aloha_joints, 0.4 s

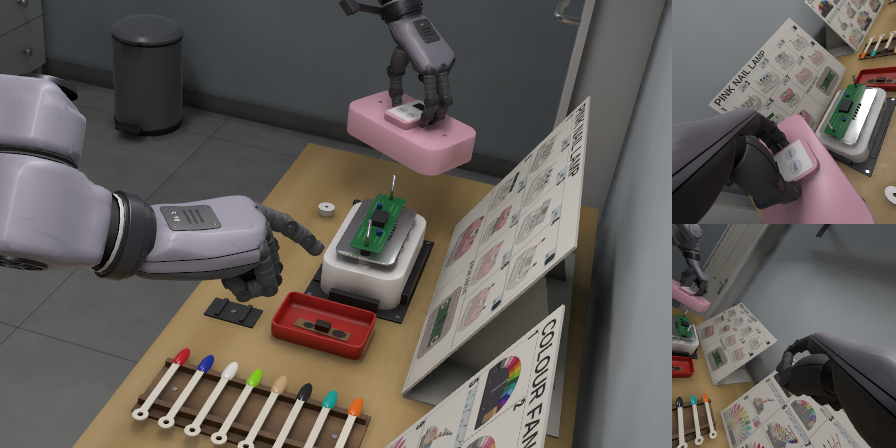R joints -34 23 127 66 -38 -53, 329 -200 292, 35 33 -88, 64 60 48, 0, tips 32 78 95, 26 110 122, 5 41 64, -11 37 59, -27 36 54. L joints -27 47 97 69 -35 -39, 320 468 185, 0 1 -100, -88 48 0, 46, tips 15 -17 124, 23 -77 125, 5 -78 125, -12 -43 55, -28 -40 51. Torso joints 700. Base. Camera 540 -787 759, -21 82 -53, 95 30 10
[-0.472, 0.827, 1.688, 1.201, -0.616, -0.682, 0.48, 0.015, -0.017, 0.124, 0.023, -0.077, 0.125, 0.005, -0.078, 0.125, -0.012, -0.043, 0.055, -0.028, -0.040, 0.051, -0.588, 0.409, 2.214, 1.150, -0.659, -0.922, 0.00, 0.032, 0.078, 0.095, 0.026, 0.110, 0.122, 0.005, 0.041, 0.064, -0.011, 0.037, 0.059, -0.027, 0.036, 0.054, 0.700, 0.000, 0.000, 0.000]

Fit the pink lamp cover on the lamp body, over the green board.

[-0.339, 0.718, 1.820, 1.254, -1.066, -1.104, 0.32, 0.018, -0.052, 0.113, 0.021, -0.058, 0.121, 0.005, -0.058, 0.119, -0.012, -0.042, 0.056, -0.027, -0.040, 0.051, -0.588, 0.409, 2.215, 1.149, -0.658, -0.921, 0.00, 0.032, 0.079, 0.095, 0.027, 0.110, 0.122, 0.005, 0.041, 0.064, -0.011, 0.037, 0.058, -0.027, 0.036, 0.054, 0.700, 0.000, 0.000, 0.000]
